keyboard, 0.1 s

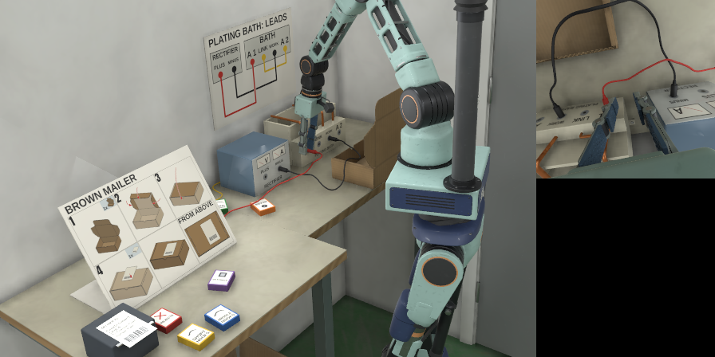R 57 900 2099, -12 99 9, -57 1 -82, 36. Base. Camera 993, -3 43 90, 100 8 0

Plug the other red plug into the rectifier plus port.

> a12 r5 s20 i1 q2 j1
